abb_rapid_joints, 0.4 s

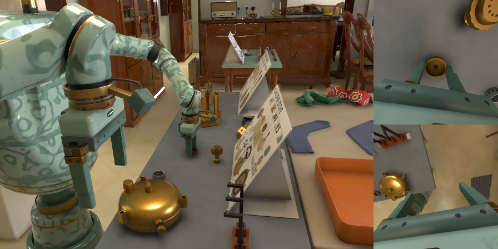R joints 88 75 -67 116 143 -132 91, 391 -370 316, 1 0 -100, -1 -100 0, 110. L joints 73 58 -104 104 89 -73 -115, 402 309 21, 0 0 -100, -14 -99 0, 50. Torso joints 371. Base. Camera 604 -757 571, -18 91 -38, 98 18 -4
T_ROB_R: MoveAbsJ [87.7,74.5,-66.7,116.5,143.4,-132.1,91.0], vmax, fine, tool0;
T_ROB_R: g_MoveTo 110.0;
T_ROB_L: MoveAbsJ [73.3,57.9,-103.6,103.6,89.2,-73.0,-115.0], vmax, fine, tool0;
T_ROB_L: g_MoveTo 50.3;
Set_torso [370.9];
Set_base [0.0,0.0,0.0];

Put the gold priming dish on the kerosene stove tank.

T_ROB_R: MoveAbsJ [87.7,74.5,-66.7,116.4,143.3,-132.1,91.0], vmax, fine, tool0;
T_ROB_L: MoveAbsJ [78.8,55.1,-103.1,113.5,93.4,-82.7,-101.0], vmax, fine, tool0;
T_ROB_L: g_MoveTo 40.3;
